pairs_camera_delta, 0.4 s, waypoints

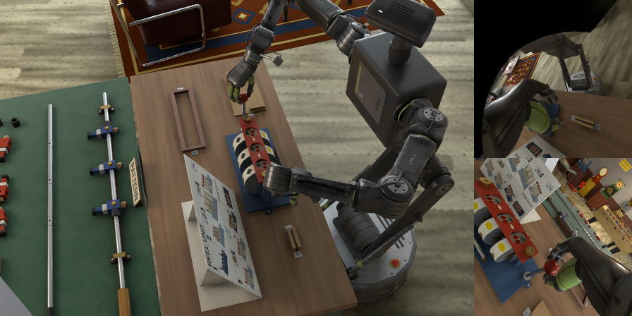R 22 -214 1887, 5 63 77, -78 51 -37, 28, tips 16 24 124, 24 68 125, 6 68 125, -10 43 56, -22 42 51. L 183 114 1569, 3 63 78, -57 65 -50, 35, tips 15 -22 124, 24 -72 125, 7 -72 125, -10 -40 66, -21 -39 59. Base. Camera 2392, -4 -63 -77

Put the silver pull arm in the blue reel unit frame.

R: position x=-2 y=-1 z=+1 rotation rx=+2.6 ry=+28.8 rz=+35.6 grip=-15 thumb thumb_x=-1 thumb_y=+16 thumb_z=-4 index index_x=-1 index_y=-8 index_z=-2 middle middle_x=+0 middle_y=-8 middle_z=-3 ring ring_x=+0 ring_y=+0 ring_z=+0 little little_x=+0 little_y=+0 little_z=+0 | L: position x=+0 y=+0 z=+0 rotation rx=-0.1 ry=+0.0 rz=+0.0 grip=+1 thumb thumb_x=+0 thumb_y=+0 thumb_z=+0 index index_x=+0 index_y=+0 index_z=+0 middle middle_x=+0 middle_y=+0 middle_z=+0 ring ring_x=+0 ring_y=+0 ring_z=+0 little little_x=+0 little_y=+0 little_z=+0 | base forward=+0 left=+0 turn_left=+0.0
